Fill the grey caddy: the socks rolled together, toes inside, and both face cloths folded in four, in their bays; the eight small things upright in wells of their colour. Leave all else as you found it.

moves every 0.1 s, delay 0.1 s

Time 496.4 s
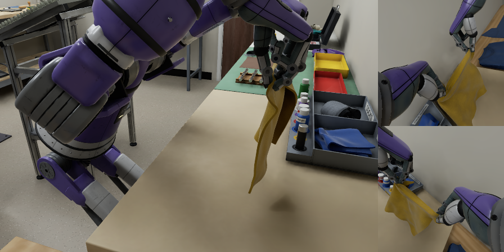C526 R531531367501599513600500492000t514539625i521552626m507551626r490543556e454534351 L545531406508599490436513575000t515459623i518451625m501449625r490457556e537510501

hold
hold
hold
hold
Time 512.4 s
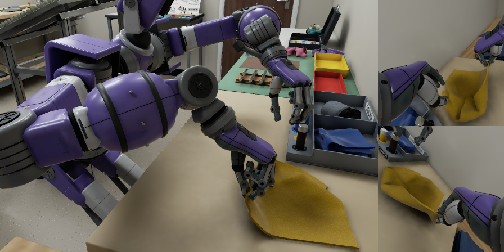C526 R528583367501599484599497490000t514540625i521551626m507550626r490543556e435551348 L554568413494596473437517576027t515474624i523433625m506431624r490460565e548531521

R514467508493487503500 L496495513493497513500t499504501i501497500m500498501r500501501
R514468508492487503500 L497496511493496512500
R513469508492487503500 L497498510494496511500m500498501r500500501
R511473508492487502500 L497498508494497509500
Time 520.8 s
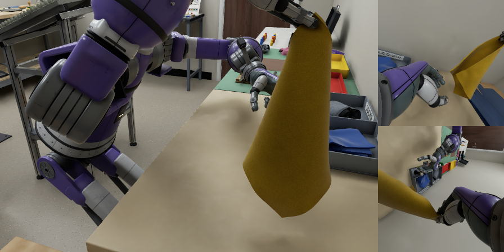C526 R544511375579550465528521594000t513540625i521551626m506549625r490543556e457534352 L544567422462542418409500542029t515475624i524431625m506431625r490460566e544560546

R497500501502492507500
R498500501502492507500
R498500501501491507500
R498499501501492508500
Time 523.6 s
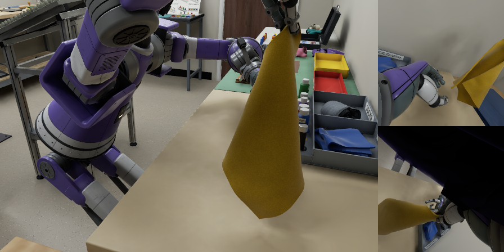C526 R538513380545588516459505591000t513539625i521551626m506549625r490543556e473505372 L544567422462542418409500542029t515475624i524431625m506431625r490460566e544560546

hold
hold
hold
hold
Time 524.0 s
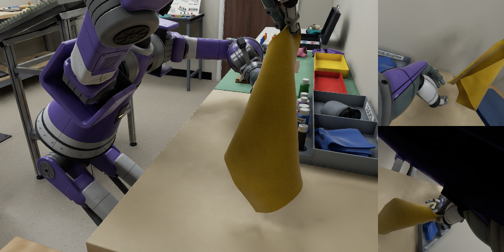C526 R538513380545588516459504591000t513539625i521551626m506549625r490543556e473505372 L544567422462542418409500542029t515475624i524431625m506431625r490460566e544560546

hold
hold
hold
hold
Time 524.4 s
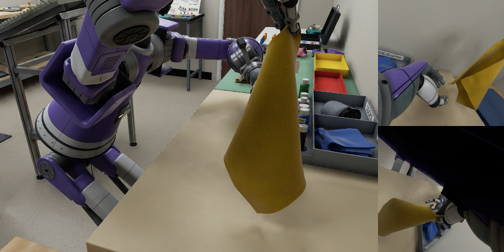C526 R538513380545588516459504591000t513539625i521551626m506549625r490543556e473505372 L544567422462542418409500542029t515475624i524431625m506431625r490460566e544560546

hold
hold
hold
hold
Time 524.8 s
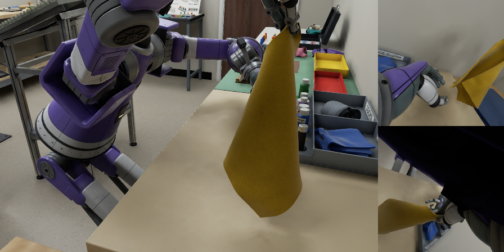C526 R538513380545588516459504591000t513539625i521551626m506549625r490543556e473505372 L544567422462542418409500542029t515475624i524431625m506431625r490460566e544560546

hold
hold
hold
hold
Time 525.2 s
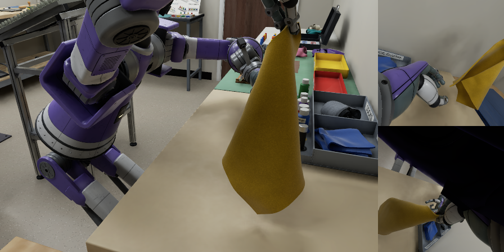C526 R538513380545588516459504591000t513539625i521551626m506549625r490543556e473505372 L544567422462542418409500542029t515475624i524431625m506431625r490460566e544560546

hold
hold
hold
hold
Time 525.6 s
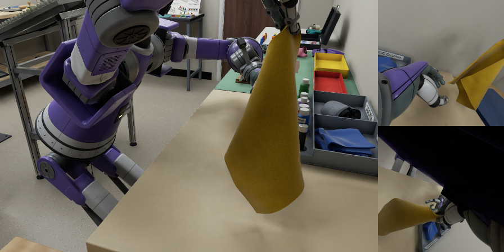C526 R538513380545588516459504591000t513539625i521551626m506549625r490543556e473505372 L544567422462542418409500542029t515475624i524431625m506431625r490460566e544560546

hold
hold
hold
hold
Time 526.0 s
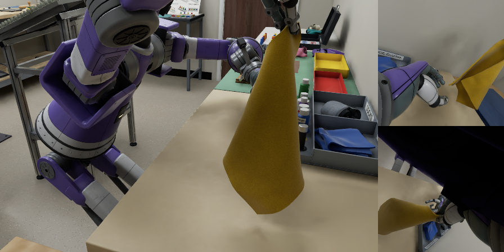C526 R538513380545588516459504591000t513539625i521551626m506549625r490543556e473505372 L544567422462542418409500542029t515475624i524431625m506431625r490460566e544560546

hold
hold
hold
hold
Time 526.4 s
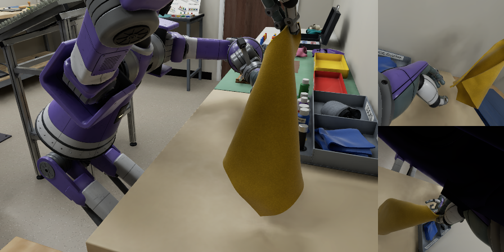C526 R538513380545588516459504591000t513539625i521551626m506549625r490543556e473505372 L544567422462542418409500542029t515475624i524431625m506431625r490460566e544560546

hold
hold
hold
hold
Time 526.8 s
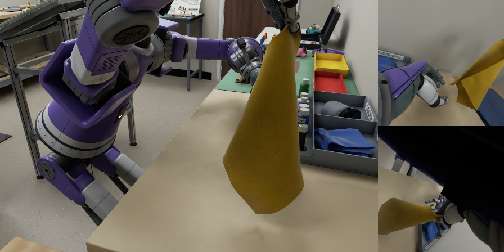C526 R538513380545588516459504591000t513539625i521551626m506549625r490543556e473505372 L544567422462542418409500542029t515475624i524431625m506431625r490460566e544560546

hold
hold
hold
hold
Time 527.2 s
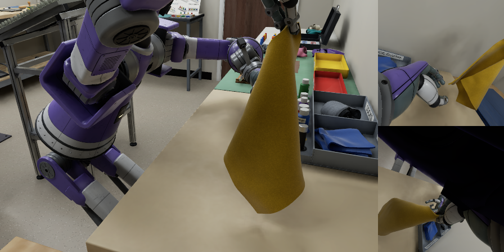C526 R538513380545588516459504591000t513539625i521551626m506549625r490543556e473505372 L544567422462542418409500542029t515475624i524431625m506431625r490460566e544560546

hold
hold
hold
hold
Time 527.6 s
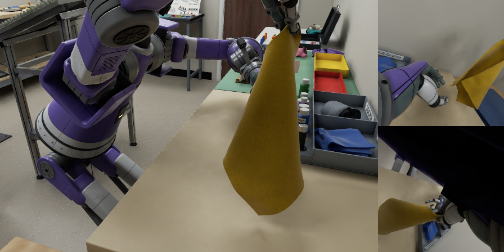C526 R538513380545588516459504591000t513539625i521551626m506549625r490543556e473505372 L544567422462542418409500542029t515475624i524431625m506431625r490460566e544560546

hold
L500500499500498500500
L499500497499496500500
L498500495499493500500
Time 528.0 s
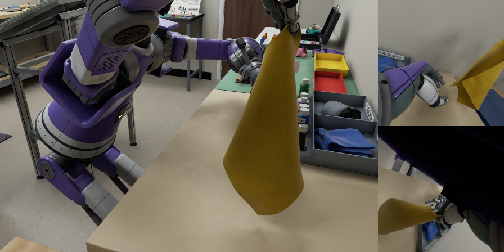C526 R538513380545588516459504591000t513539625i521551626m506549625r490543556e473505372 L544567421465542416408501539029t515475624i524431625m506431625r490460566e544561545

L499500494498491501500
L499499493498488501500
L498500491498486500500e505512479
L497499490497486500500
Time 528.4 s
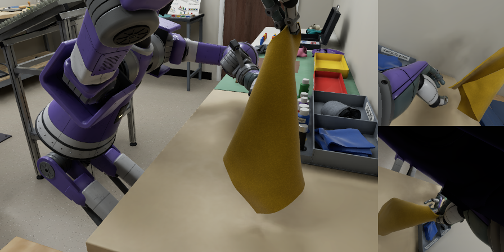C526 R538513380545588516459505591000t513539625i521551626m506549625r490543556e473505372 L544566418477540411403500525029t515475624i524431625m506431625r490460566e545566540

L498499490497486500500
L498499490497486500500
L498500490497486500500
L498500490497486500500e501507467
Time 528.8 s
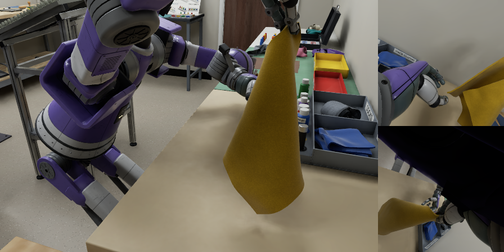C526 R538513380545588516459505591000t513539625i521551626m506549625r490543556e473505372 L544566414496536407400501504029t515475624i524431625m506431625r490460566e547571528

L498500489498486501500
L498501487498486501500
L499502484498487500500
L501504482498491500500e492511468
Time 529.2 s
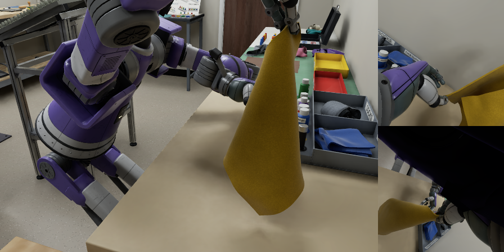C526 R538513380545588516459505591000t513539625i521551626m506549625r490543556e473505372 L544566409516532407401500483029t515475624i524431625m506431625r490460566e546574513

L503505482499496500500e491515478
L504505484
L503504487
L502503491
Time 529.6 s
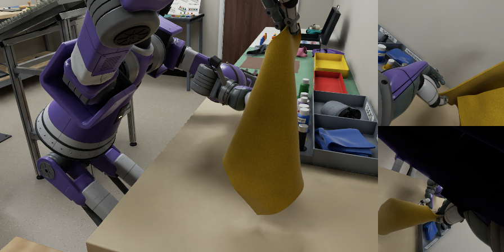C526 R538513379545588516459504591000t513539625i521551626m506549625r490543556e473505372 L546568402522531407403500477029t515475624i524431625m506431625r490460566e543579502

L501502495
L500501498
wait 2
L500500500
hold
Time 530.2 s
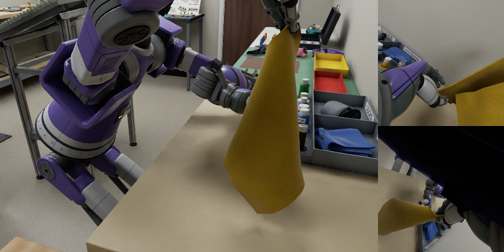C526 R538513380545588516459504591000t513539625i521551626m506549625r490543556e473505372 L546569399521531407403500477029t515475624i524431625m506431625r490460566e543579500

hold
Lt500495500i500504500m500505500
hold
Li500504500m500505500
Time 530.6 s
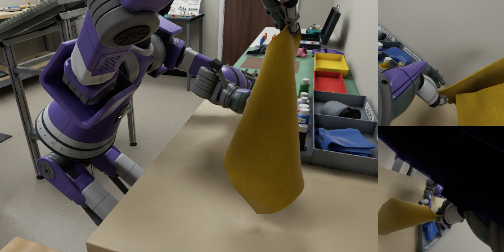C526 R538513380545588516459504591000t513539625i521551626m506549625r490543556e473505372 L546569399521531407403500477025t515473624i524433625m506433625r490460566e543579500

Lt500496500i500504500m500505500
Li500504500m500505500
Lt500496500i500504500m500505500
Lt500496500i500504500m500505500
